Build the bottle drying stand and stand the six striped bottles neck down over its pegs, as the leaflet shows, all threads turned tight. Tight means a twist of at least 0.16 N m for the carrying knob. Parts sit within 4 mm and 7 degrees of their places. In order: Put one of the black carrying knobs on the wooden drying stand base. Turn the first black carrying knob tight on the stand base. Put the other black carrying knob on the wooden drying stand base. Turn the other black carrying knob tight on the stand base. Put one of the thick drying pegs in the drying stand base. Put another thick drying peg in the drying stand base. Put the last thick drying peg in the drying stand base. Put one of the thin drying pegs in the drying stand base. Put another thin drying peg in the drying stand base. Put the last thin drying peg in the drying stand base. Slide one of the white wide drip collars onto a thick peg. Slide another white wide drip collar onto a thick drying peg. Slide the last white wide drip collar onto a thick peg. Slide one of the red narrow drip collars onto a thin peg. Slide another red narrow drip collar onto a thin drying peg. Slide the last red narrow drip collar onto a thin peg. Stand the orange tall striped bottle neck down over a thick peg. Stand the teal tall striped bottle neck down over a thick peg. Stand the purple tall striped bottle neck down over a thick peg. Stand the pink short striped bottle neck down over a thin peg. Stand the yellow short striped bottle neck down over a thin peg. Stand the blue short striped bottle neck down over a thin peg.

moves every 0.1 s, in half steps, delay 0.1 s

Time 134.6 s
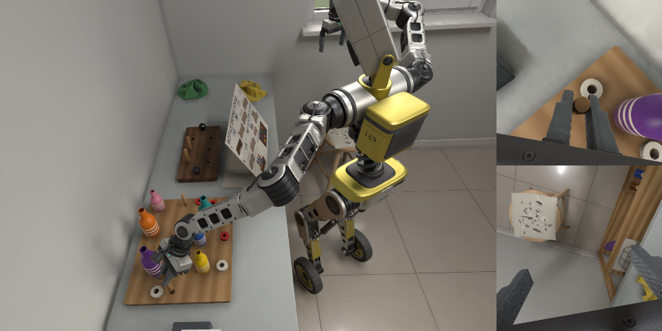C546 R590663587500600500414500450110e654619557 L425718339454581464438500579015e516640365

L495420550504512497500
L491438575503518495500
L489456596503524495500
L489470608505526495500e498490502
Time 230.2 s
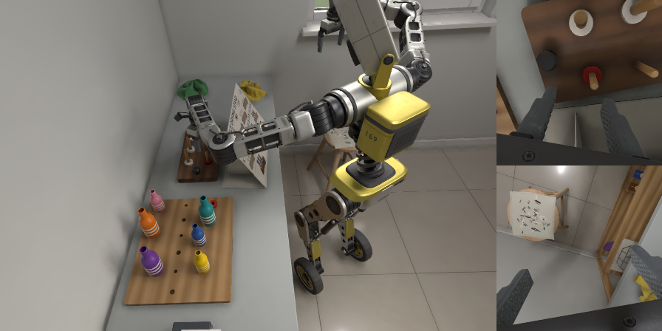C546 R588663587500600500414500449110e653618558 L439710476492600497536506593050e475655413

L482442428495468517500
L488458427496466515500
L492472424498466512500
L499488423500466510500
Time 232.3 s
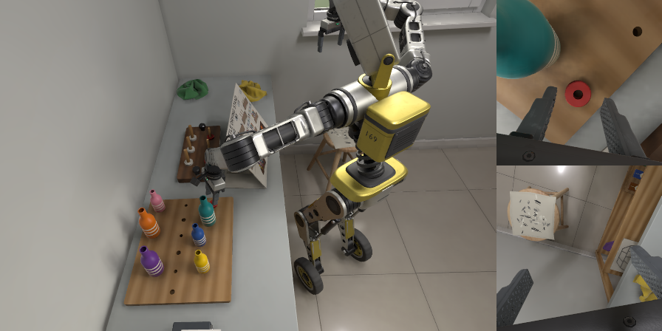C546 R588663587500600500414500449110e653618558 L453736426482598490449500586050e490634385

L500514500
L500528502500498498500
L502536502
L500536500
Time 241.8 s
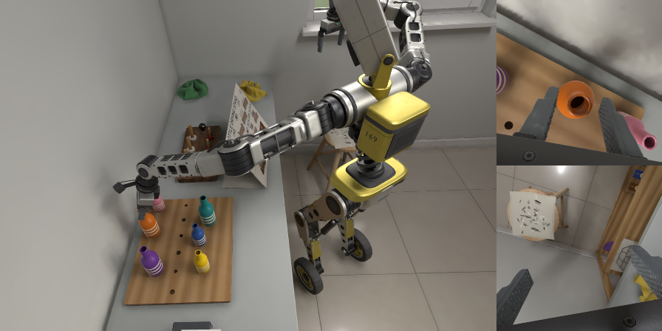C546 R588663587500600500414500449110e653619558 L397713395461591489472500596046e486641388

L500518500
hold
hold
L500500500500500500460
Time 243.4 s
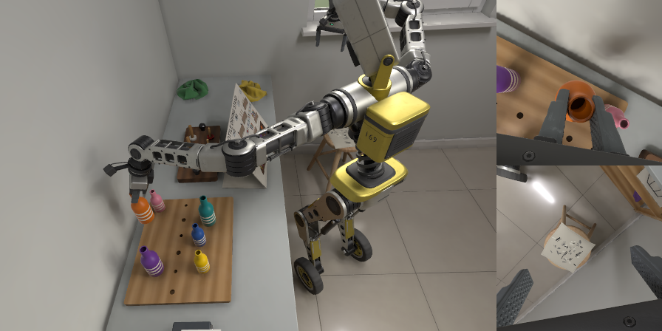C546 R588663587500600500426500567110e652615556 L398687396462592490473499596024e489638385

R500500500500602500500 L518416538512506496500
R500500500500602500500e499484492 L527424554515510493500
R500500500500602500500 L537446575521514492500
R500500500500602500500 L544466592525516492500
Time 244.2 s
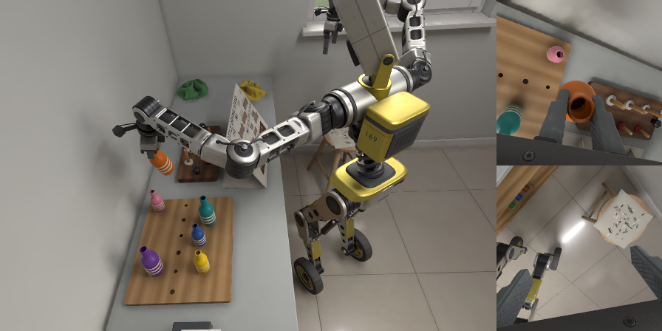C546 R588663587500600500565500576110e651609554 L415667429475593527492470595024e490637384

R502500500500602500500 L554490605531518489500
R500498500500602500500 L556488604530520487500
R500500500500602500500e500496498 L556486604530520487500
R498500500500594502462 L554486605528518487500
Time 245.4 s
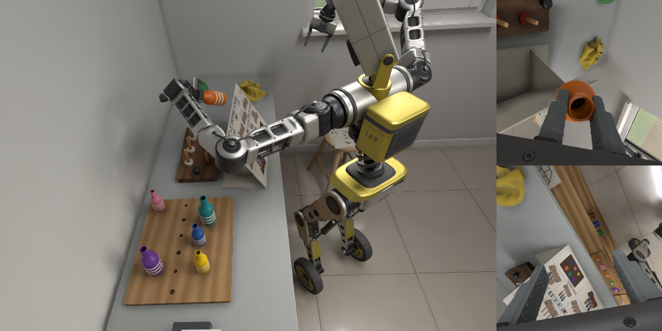C546 R564659581464593494590533471072e649611555 L450658496520556580510417556024e482643395

R424486480492510536500 L554482596529520489500
R424486480491510534500 L554482596528520487500
R424486482491510534500e491510506 L552480595530518487500
R424486480492510536500 L552480593531518489500
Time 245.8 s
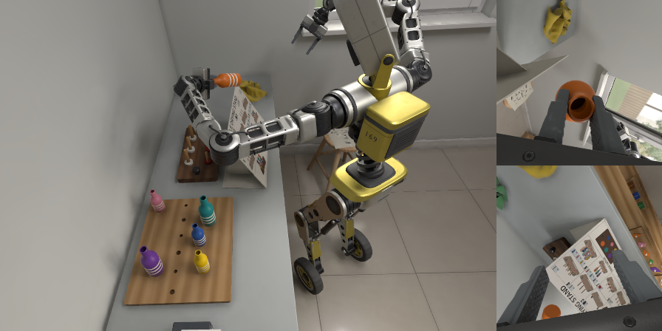C546 R547656577441581492577552462072e647613556 L462654517536536586509407535024e476647407

R426484482494510536500 L554480592529518489500e481522570
R426484482494510536500 L554480594529518489500e484522578
R426484482492510536500 L552480593529518489500
R426484482491510534500 L551482587528516487500
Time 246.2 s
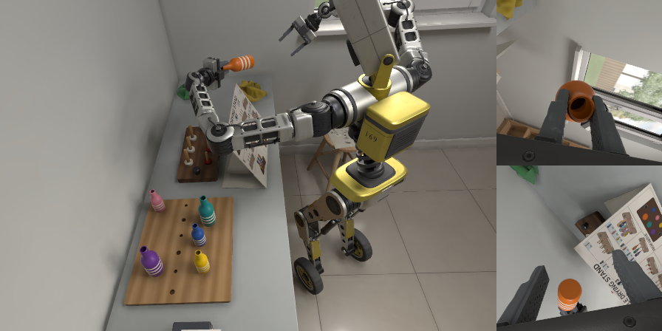C546 R530653573422562493557567453072e643617558 L474650538551514585505401513024e473652424

R428482483491510534500 L540486568523512490500
R432482483493510534500 L528488546515510493500
R445486487494508527500 L514492524510506496500
R462492490497506519500 L505498507
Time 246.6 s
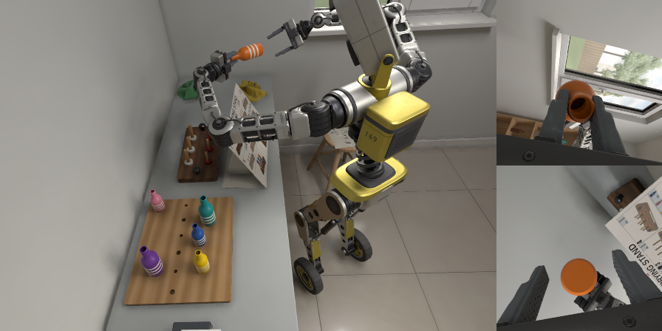C546 R516650569409542496537575446072e637621559 L480647549557501582501400500024e473657436

R481494495498504511500
hold
L500498500500500498500
hold
hold
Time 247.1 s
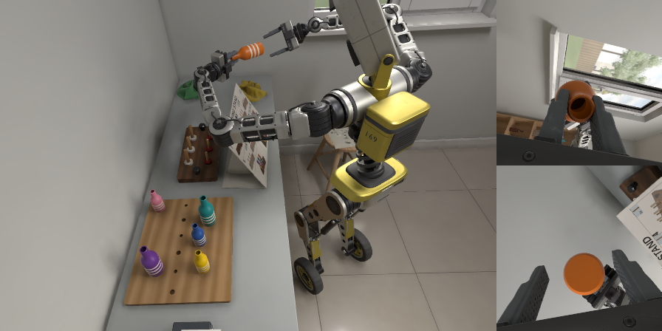C546 R513649569407538497533576444072e635621559 L480647549557500582500400500024e473657436

R485502494
R469502487500498500500
R460502478
R458500477
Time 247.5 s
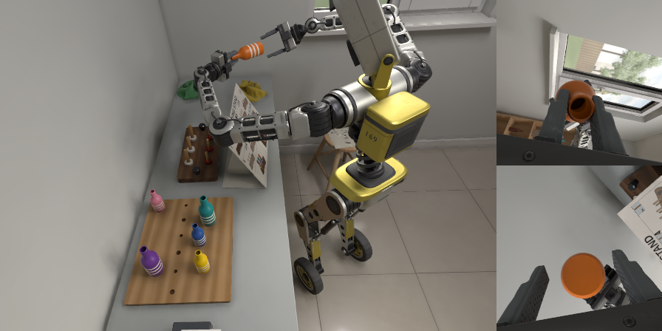C546 R509649567407538496533576445072e632621559 L480647549557500582500400500024e473657436

R457498475502500500500
R459500474
R468500481
R480500487
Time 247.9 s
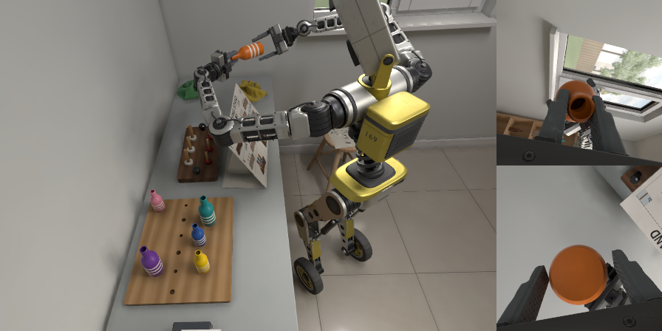C546 R499649561408538496534577445072e621618556 L480647549557500582500400500024e473657436

R491500495
hold
R500500500
R500500500500500500460
R500500500500500500460
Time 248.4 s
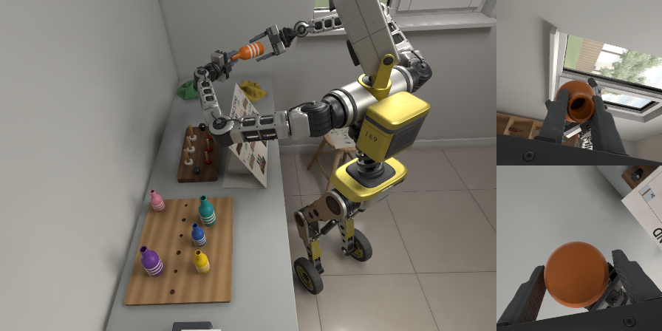C546 R498649560408538496534577445072e620618555 L480647549557500582500400500024e473657436

R500500500500500500460
R500500498500500500490
R500500498500500500490
R502500500500500500490
R502500500
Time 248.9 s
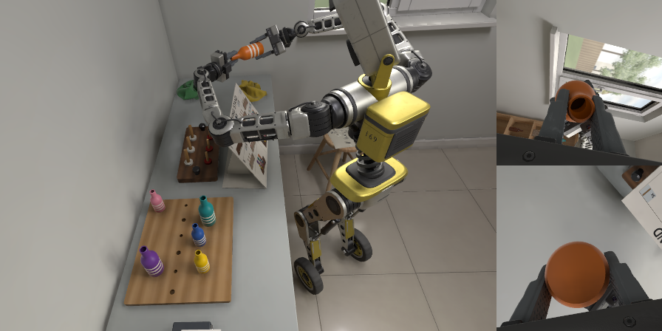C546 R498649560408538497533577445056e620618555 L480648549558500582500400500024e473657436

hold
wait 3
L500498500500500500522
hold
hold
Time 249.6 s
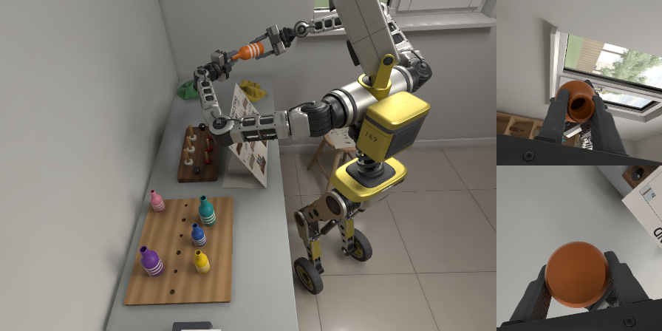C546 R498649560407538497533577445056e620618555 L480647549558501582500400501024e473657437

hold
hold
hold
hold
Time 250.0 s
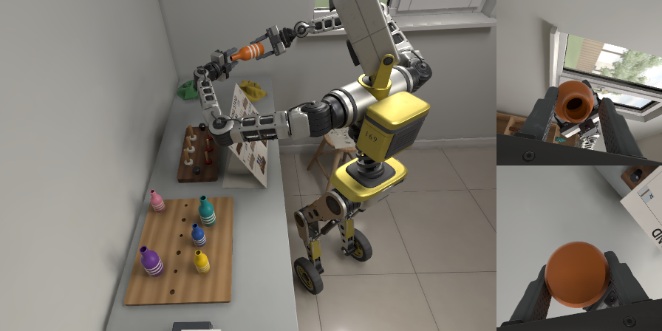C546 R498650560408538497534577445056e620618555 L480647549558500582500400500046e473657437

hold
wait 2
R520498513500500500500 L489502492
R543500527502500498500 L475500484
R566506542507498493500 L466494479
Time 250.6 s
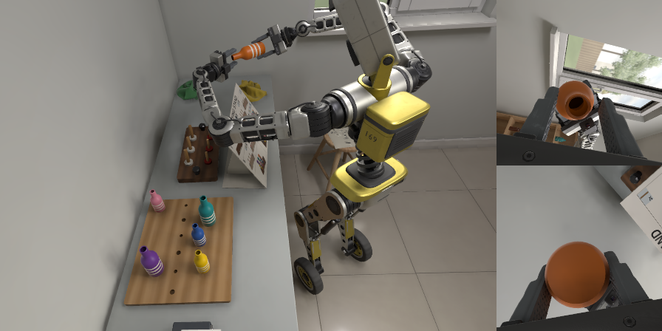C546 R501649562408539497534577445056e622618555 L479648548558500582500400501046e473657436

R579514550510498484500 L466490479
R586520557515498479500 L484488490
R589522558518498475500 L507488505
R591522562520498472500 L513494508
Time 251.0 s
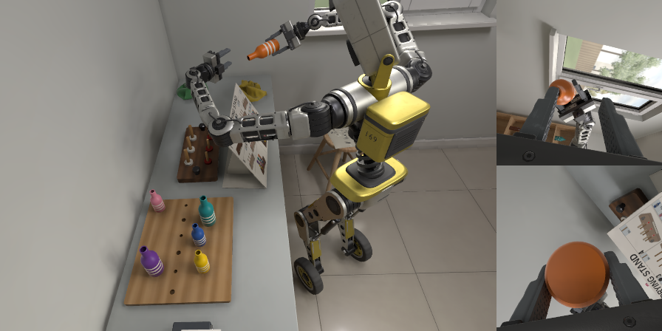C546 R518653573413550500544576453056e635618558 L474645545558500582500400500046e473656435

R594522564520496472500
R594524564520496472500
R594522564520498472500
R594522566521498470500
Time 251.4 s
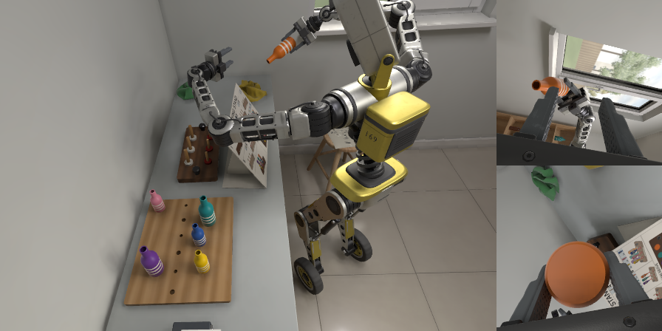C546 R541659589427568508563570467056e648617558 L475645546558500582500400500046e473656436

R594522566521498470500
R594522564522498472500
R594520566520496472500
R596520565520496472500
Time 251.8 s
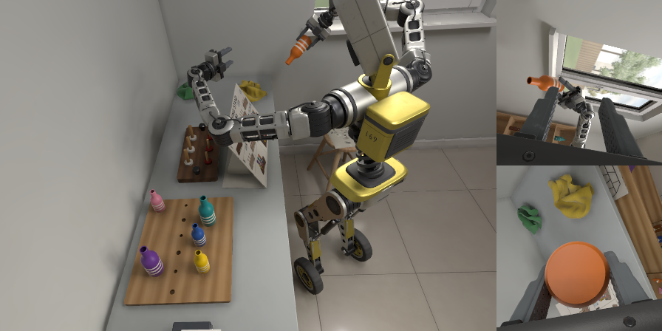C546 R559663601441579517576561478056e654616557 L475645545558500582500400500046e473656436

R594520564522498472500
R594518566522498472500
R594518566519498470500
R596520565519498470500
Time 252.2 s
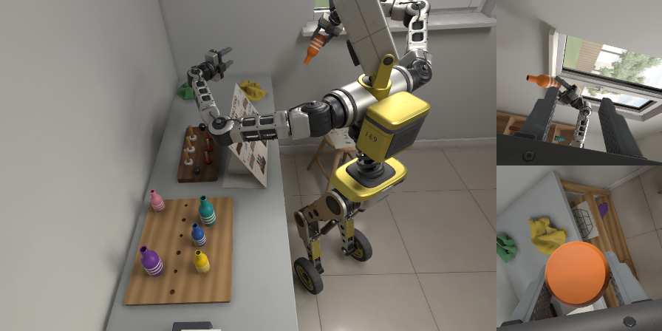C546 R580667616459586529588546489056e660617556 L475645545558500582500400500046e473656436

R596518563522498472500e524514498
R596516563522498472500e525526502
R594516566522496472500
R594516566520496472500
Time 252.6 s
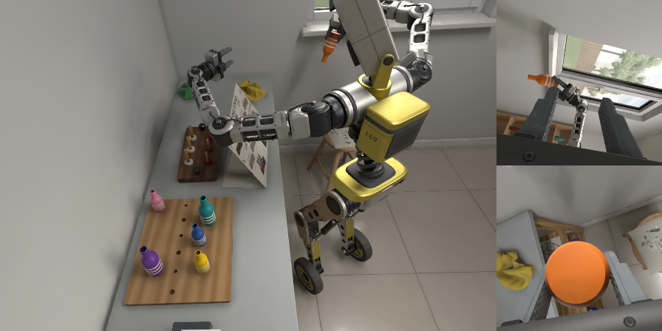C546 R601671630477588542596527496056e664620556 L475645545558500582500400500046e473656436

R594518564520498472500e516522501
R589526562522498472500e514524502
R582536557518498475500e511526502 L500500500
R557540539514498484500e509528505
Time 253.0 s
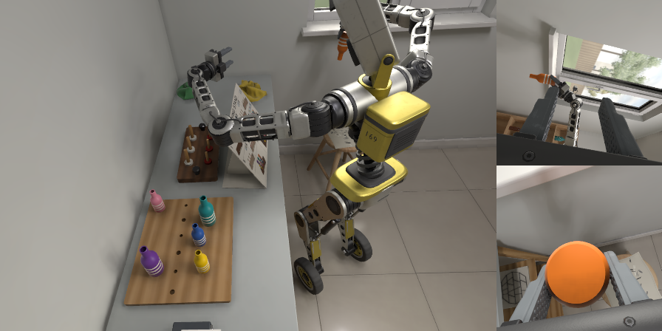C546 R623678645496583556600504501056e668627556 L475645546558500582500400500046e473656436

R530538521509500490500e509530503
R511524506e504516501
hold
hold
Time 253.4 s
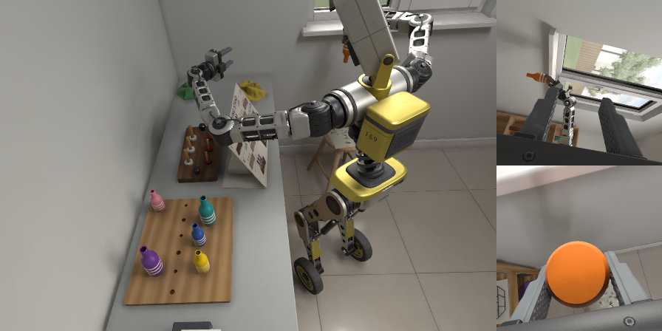C546 R628684648500581559600499501056e669631557 L475645546558500582500400501046e473656436

hold
hold
B500500504
B500500511
B500500519
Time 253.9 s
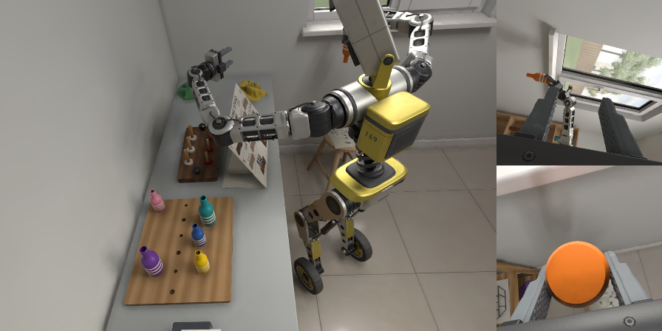C546 R626684648499581559600500502056e667630558 L474645545557500582500400500046e473656434

B500500527
R496498501 L498500498 B500500535
B500500543
R498498498500498500500 L498500498 B500500550
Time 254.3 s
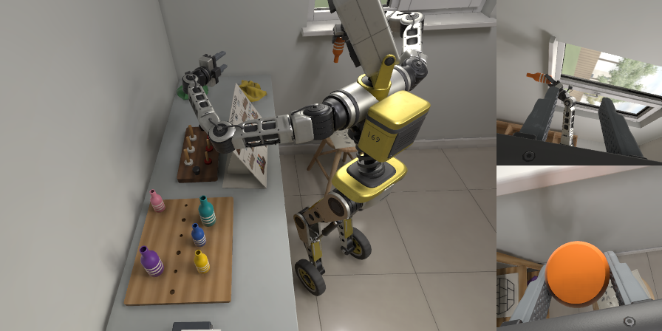C546 R611683650495581559600500510056e660630562 L468645535551500586500400501046e474656425

R498498498 L500500498502498500500 B500500556
R498498500 L500500498 B500500561
L500500498500500500500 B500500566
L498500498 B500500571
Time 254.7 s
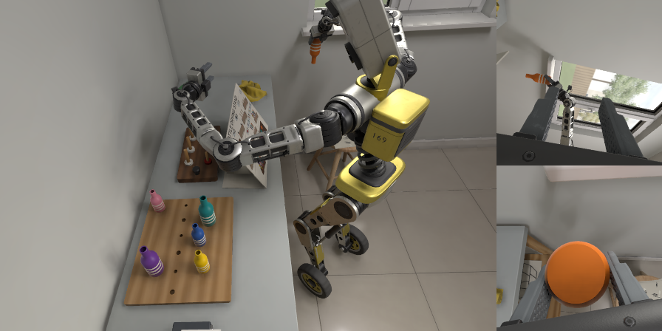C546 R577683649484581557596500527056e640630570 L455645511535500594500400500046e480656404

B500500575
R498498498 B500500578
B500500580
B500500582
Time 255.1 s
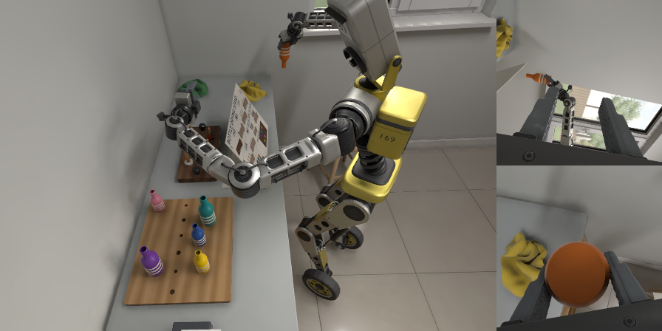C546 R527683636471581551586500550056e604630577 L444645472510500600500400500046e498656372

B500500582
B500500582
B500500582
B500500580
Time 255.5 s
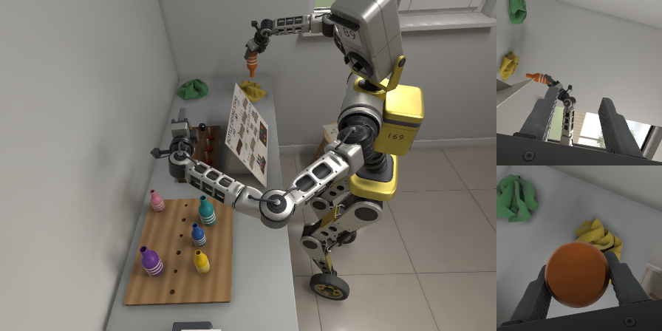C546 R488684615460581543573500568056e580630575 L443645437488500599500400500046e515656354

B500500578
B500500574
B500500571
R501498501 B500500566
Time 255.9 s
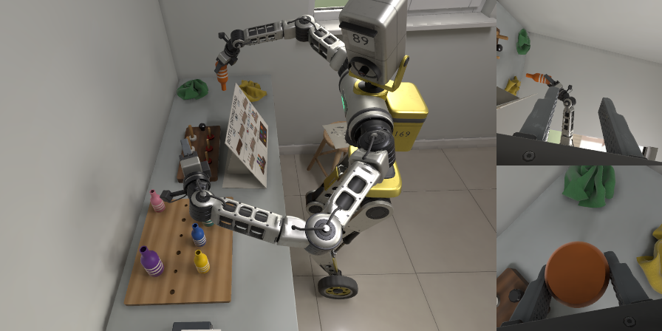C546 R449683580450581531553500585056e544630564 L452645396462500593500400500046e546656333

B500500561
B500500554
B500500548
R501500502 L499500503 B500500541
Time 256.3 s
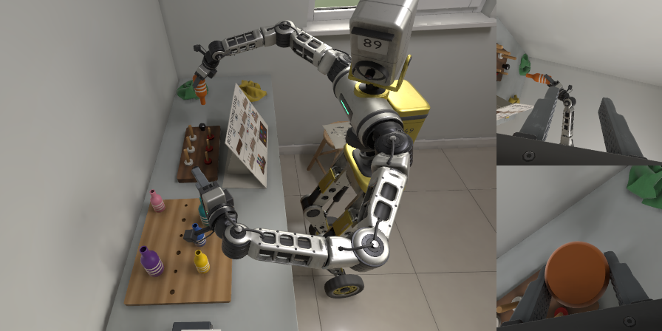C546 R428683551446581522537500593056e526630553 L464645371446500584500400500046e567656326

B500500534
B500500527
R501498502 B500500519
B500500511
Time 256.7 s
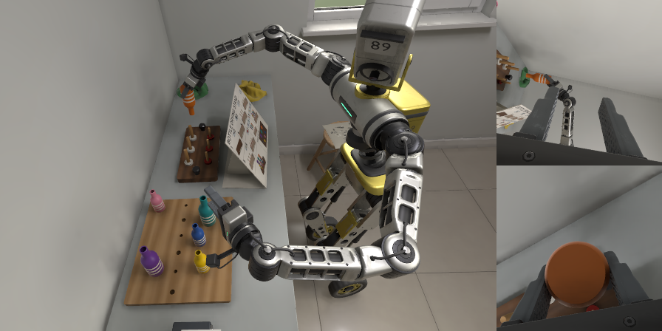C546 R419684535444581517528500596056e519630547 L471645359439500579500400500046e576656324

R502498504 L499500503
hold
hold
hold
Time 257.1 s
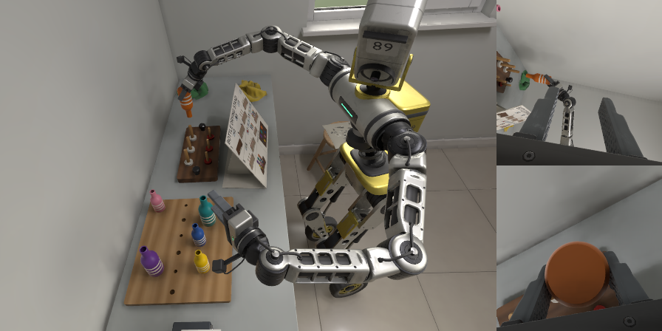C546 R418683532443581516526500596056e517630546 L473645357438500578500400500046e578656323

hold
R500500500 E496501
E478501
E449502
E415503
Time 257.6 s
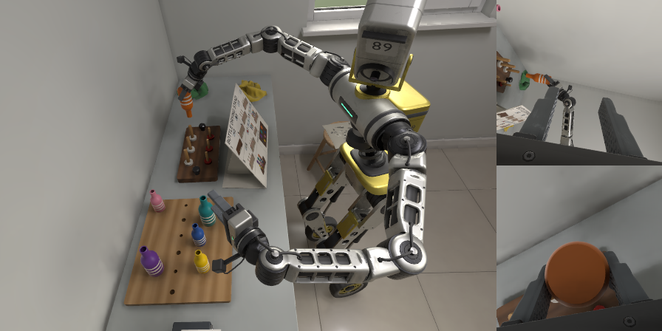C546 R418684532443581516526500596056e517631546 L473645357438500578500400500046e578656323

E386503
E364504
E354504
E356505
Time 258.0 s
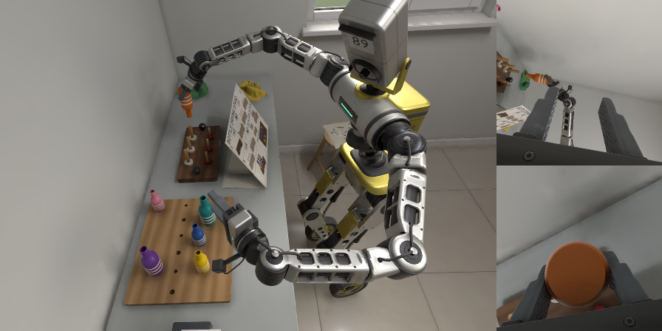C546 R418684532443581516526500596056e517631546 L473645357438500578500400500046e578656323

E369504
E394503
E427502
hold
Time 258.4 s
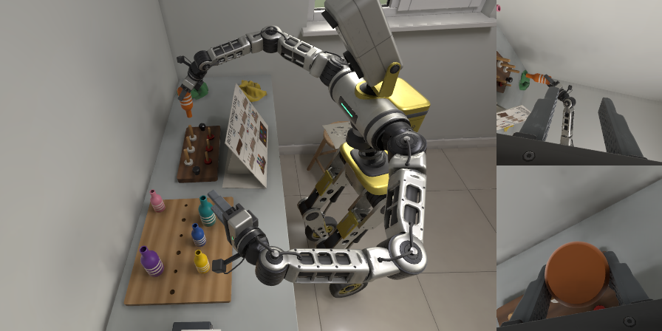C546 R418684532443581516526500596056e517631546 L473645357438500578500400500046e578656323

hold
hold
hold
hold
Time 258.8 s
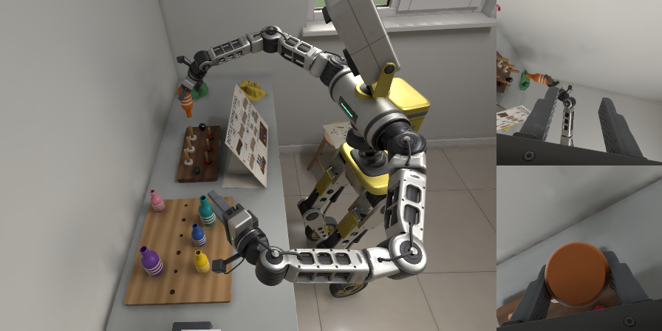C546 R418684532443581516526500596056e517631546 L473645357438500578500400500046e578656323

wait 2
R493508482500498500500 L497508510492500501500
R488520467500494500500 L491518521484502501500
R490534473 L486528531474502502500
R495542490 L482534539468502500500
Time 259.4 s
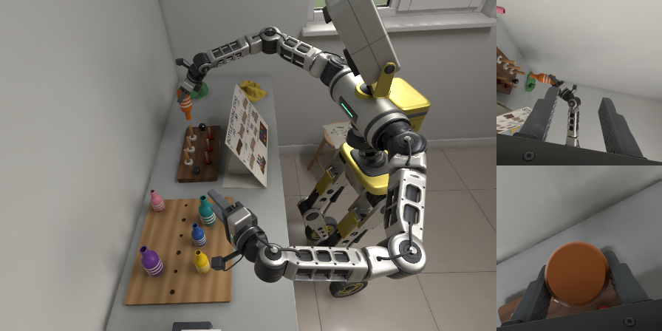C546 R416687528443581514524500597056e515632543 L472648360438506578500400508046e576656324

R500528498 L483538545464502500500
L483540543464502502500
L483540541464504502500
L483538541464504500500
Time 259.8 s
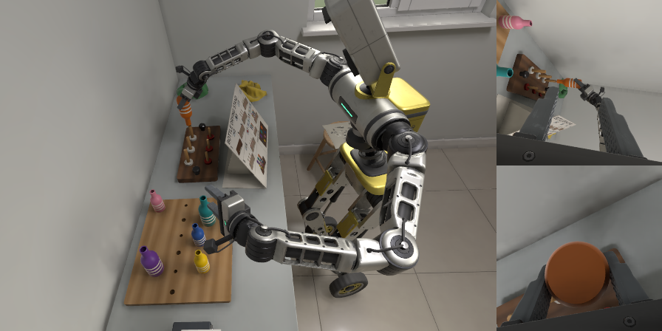C546 R416692527443581514524500597056e514633543 L468655368439524576502405531046e573654325

L481538541464502500500
L483538541464502500500
L483538541464502502500
L482538539464502502500
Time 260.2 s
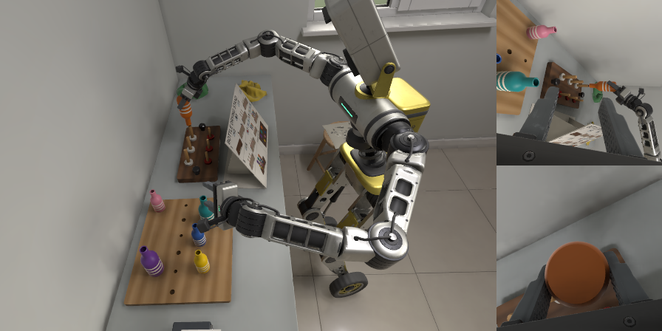C546 R416692527443581514524500597056e514633543 L464664377441543568503417556046e567650327

L480538539464502500500
L480536539464502500500
L482536539464502502500
L482538539464504502500
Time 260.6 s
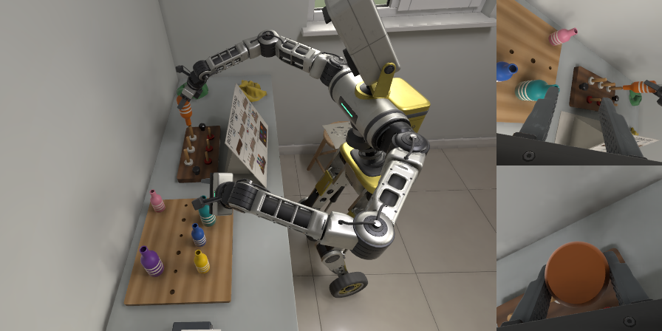C546 R416691527443581514524500597056e514633543 L459673387441561553506438578046e558644333

L482538539464504500500
L480536537464502500500
L482534537464502500500
L482534537464502502500e457472549
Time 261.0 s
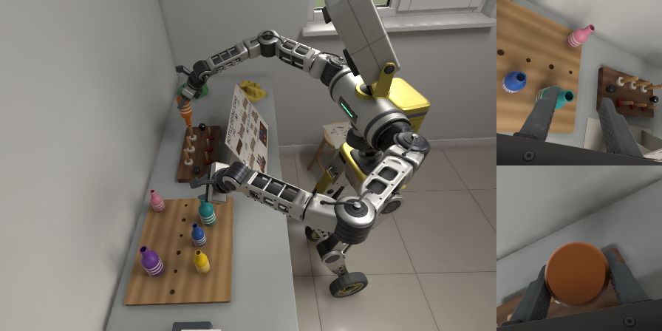C546 R416691527443581514524500597056e514633543 L455680394442572538508458591046e551640339

L480534537464502502500
L482536537464502502500
L482546535466502500500
L484552531470502500500
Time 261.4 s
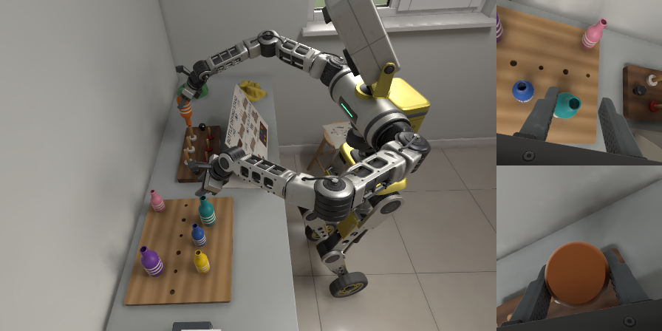C546 R416691527443581514524500597056e514633543 L451689403441579516510488599046e539636354

L491552521480502501500
L497546508
L500528502498500500500
hold
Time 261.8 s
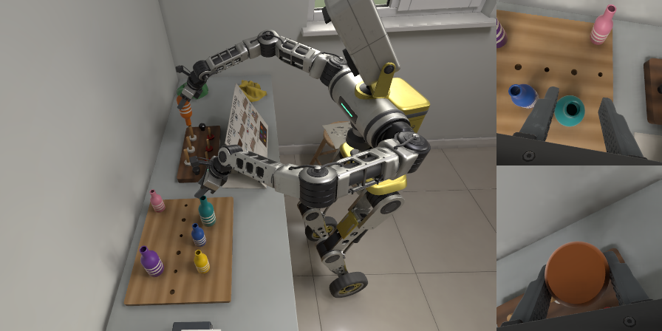C546 R416691527443581514524500597056e514633543 L449699407441581507511500599046e536638359

L500500500
hold
hold
hold
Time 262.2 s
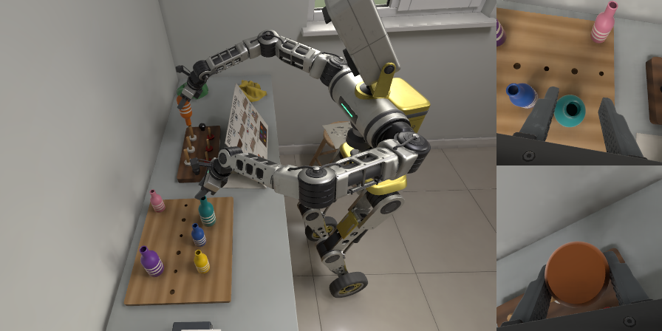C546 R416691527443581514524500597056e514633543 L449700407441581507511500599046e536639359

R500504500
R502510500
R502512500
R500510500
